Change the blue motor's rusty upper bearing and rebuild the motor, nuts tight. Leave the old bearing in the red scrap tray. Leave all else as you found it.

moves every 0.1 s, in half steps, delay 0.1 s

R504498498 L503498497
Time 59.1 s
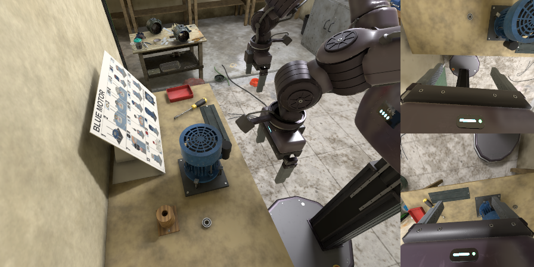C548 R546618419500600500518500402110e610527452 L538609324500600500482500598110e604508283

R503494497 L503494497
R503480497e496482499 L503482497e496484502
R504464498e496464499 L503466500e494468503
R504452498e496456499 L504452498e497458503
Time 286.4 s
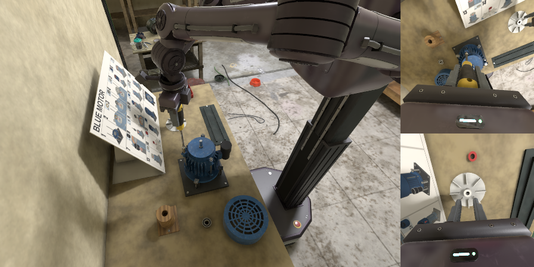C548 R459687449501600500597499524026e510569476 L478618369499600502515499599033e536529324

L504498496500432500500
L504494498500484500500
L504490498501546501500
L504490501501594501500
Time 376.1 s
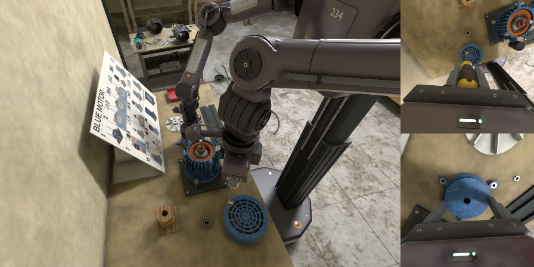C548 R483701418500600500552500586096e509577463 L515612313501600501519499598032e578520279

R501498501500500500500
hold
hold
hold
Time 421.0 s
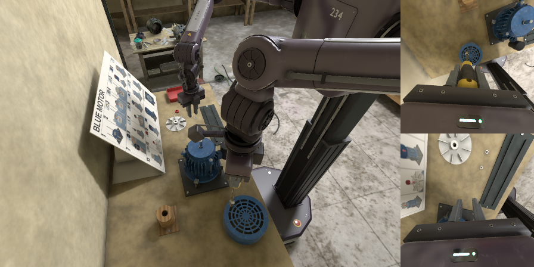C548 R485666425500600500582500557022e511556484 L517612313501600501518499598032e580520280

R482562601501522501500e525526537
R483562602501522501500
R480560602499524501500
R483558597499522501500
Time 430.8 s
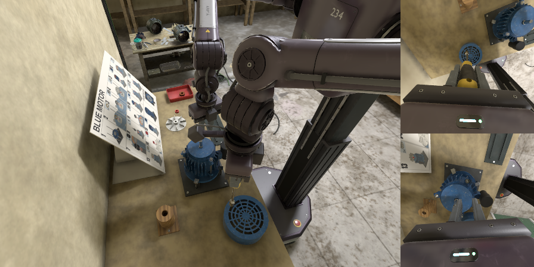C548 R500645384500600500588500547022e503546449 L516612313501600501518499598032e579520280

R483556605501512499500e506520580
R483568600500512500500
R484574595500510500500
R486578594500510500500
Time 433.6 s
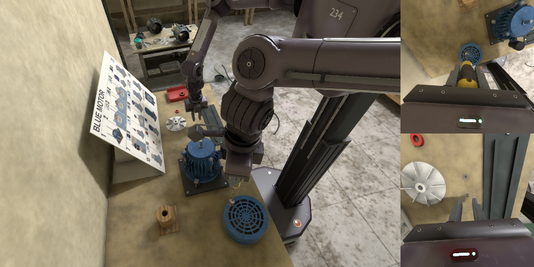C548 R488696447500600500597499524022e516570489 L516612313501600501518499598032e580521280

R503542500
R503536500
R503524500
R501510499
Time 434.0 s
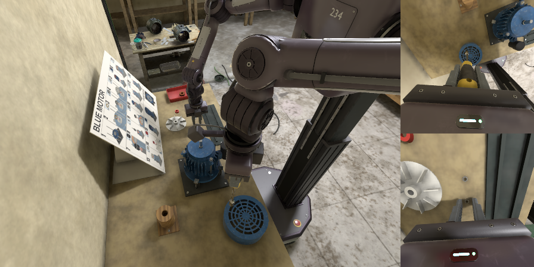C548 R488704447501600500597499524022e516575486 L516612313501600501518499598032e580521280

hold
hold
R501498501499502501478
hold
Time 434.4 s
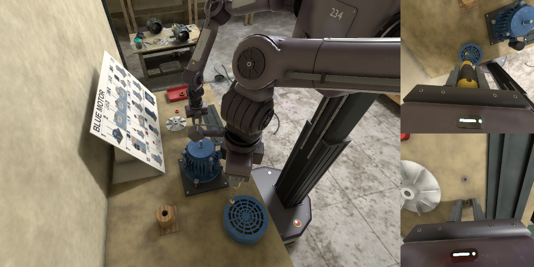C548 R488705447500600500597500524022e515577485 L516612313501600501518499598032e580521280

hold
R503498500
hold
hold
hold
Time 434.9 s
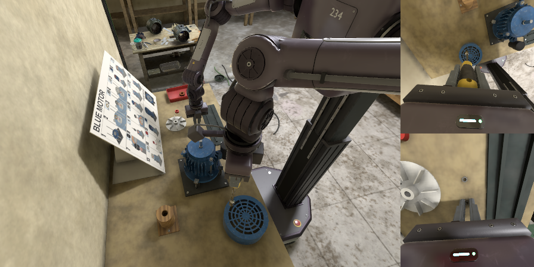C548 R489705447500600500597500523009e516576485 L516612313501600501518499598032e580521280

hold
R500486500
R500472497501498501500
R500452486500490500500
R499436469500482500500e487464496
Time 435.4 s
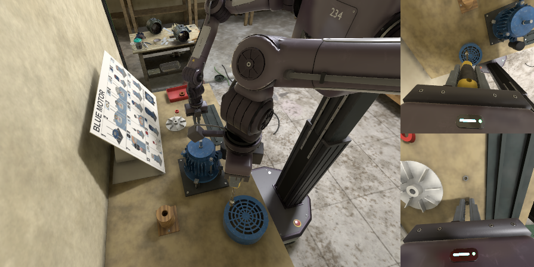C548 R488701446500600500597500525009e516575487 L516612313501600501518499598032e580521280

R496428444500468500500e477460478
R495426421501454499500
R493426411501448499500
R492426407500448500500
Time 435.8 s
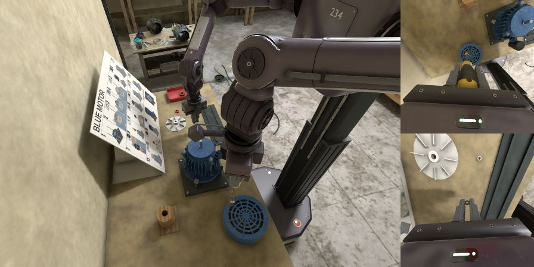C548 R487688435500600500589500546009e512566484 L517612314501600501518499598032e580521280

R492426407500448500500
R493424408500446500500
R492424410500448500500e475458424
R492426410500448500500
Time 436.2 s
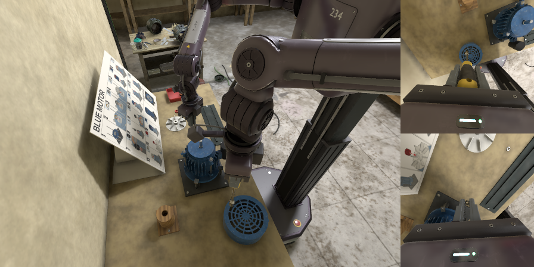C548 R484669412500600500559500581009e506559472 L516612313501600501518499598032e580521280

R490432405500444500500
R492444401500442500500
R490462394500440500500
R490482394500438500500
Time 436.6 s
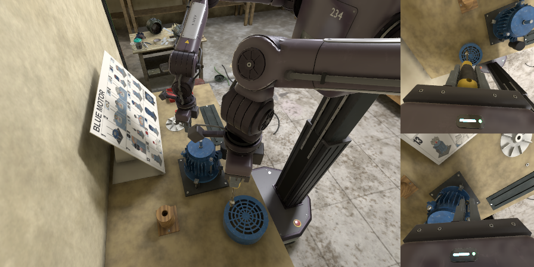C548 R482656390500600500520500598009e503550455 L516612313501600501518499598032e580520280

R492494404499444501500
R494498422499456501500
R496502449499470501500
R496506475499482501500
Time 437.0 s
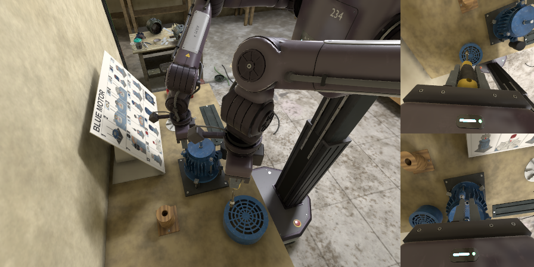C548 R480655370500600500482500598009e505550433 L516612313501600501518499598032e580521280

R500504492499492501500
hold
hold
hold
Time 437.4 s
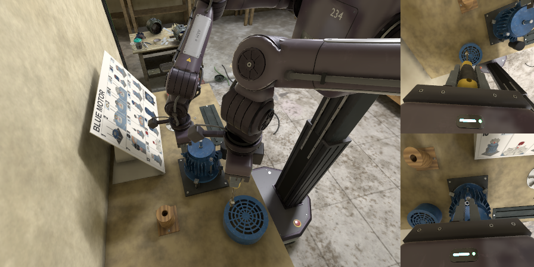C548 R479656368500600500476500597009e506550429 L516612313501600501518499598032e580520280

hold
hold
hold
R502500507
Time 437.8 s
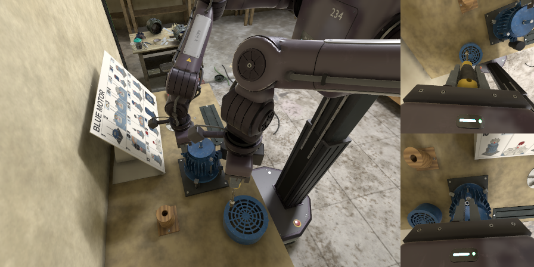C548 R479656368500600500476500597009e506550429 L517612313501600501518499598032e580520280

hold
R502500507
hold
hold
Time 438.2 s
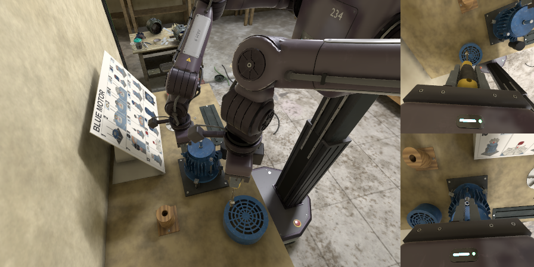C548 R479656369500600500477500597009e506550429 L516612313501600501518499598032e580520280

R503504503e503498489
R501508501e501504487
R501510501
R503510503
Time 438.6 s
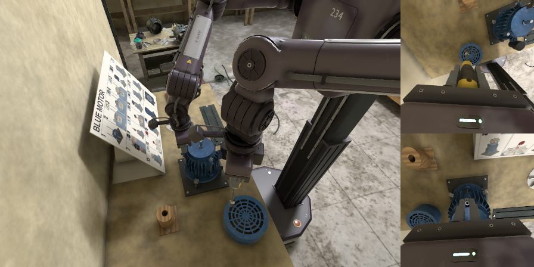C548 R479657368500600500477500597009e507550428 L517612313501600501518499598032e580520280

R502506504
hold
hold
R503498503500500500513
hold
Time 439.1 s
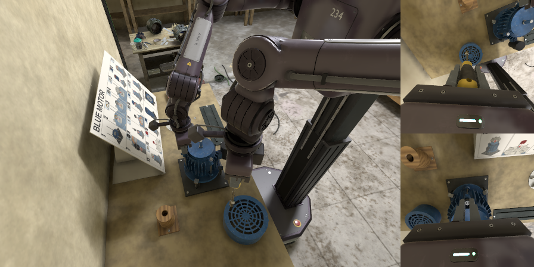C548 R479659368500600500477500597009e507552428 L517612313501600501518499598032e580520280

hold
hold
hold
hold
R502492504
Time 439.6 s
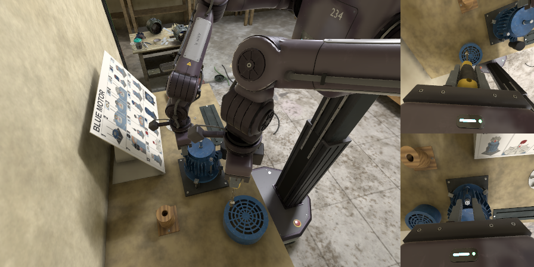C548 R479659368500600500476500597022e507552428 L516612313501600501518499598032e580520280

R502482504
R502472513500504500500
R505466530500512500500
R506472558500526500500
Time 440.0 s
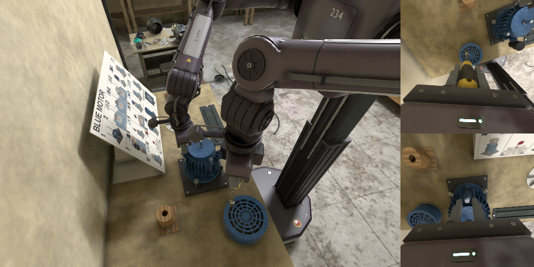C548 R479655369500600500477500597022e506549430 L516612313501600501518499598032e580520280

R507488586500540500500
R509502604500550500500
R509508613500554500500e496504598
R510520614499554499500e503510599
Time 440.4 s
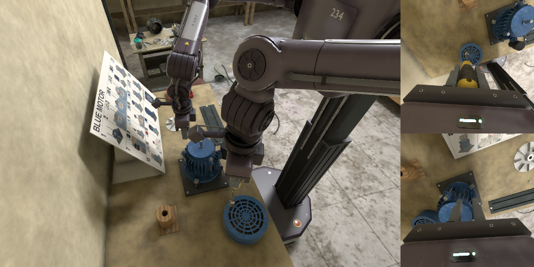C548 R480652385500600500505500600022e503547447 L517612313501600501518499598032e580520280

R510538609499552499500e508520587
R510552603500550500500e513532573
R510560597500548500500
R508564596500548500500
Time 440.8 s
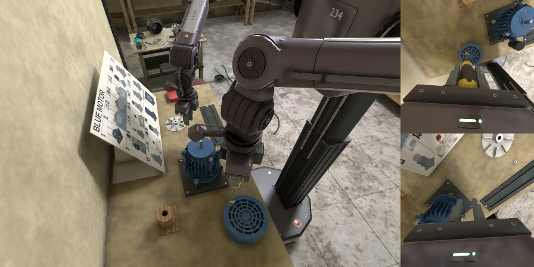C548 R482658406500600499540501592022e505551468 L516612313501600501518499598032e580521280

R507564597500548500500
R507564597500546500500
R508564596500546500500
R508564596500548500500
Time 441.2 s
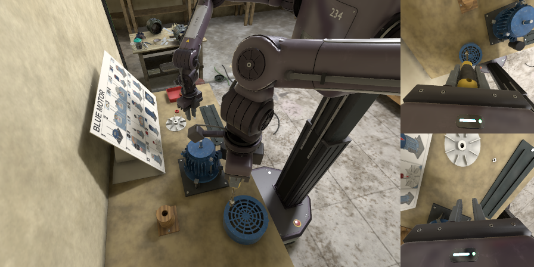C548 R483675430500600500573500568022e510559483 L516612313501600501518499598032e580521280

R510564595500548500500
R508558587500542500500
R508548576501536501500
R506536558501528501500
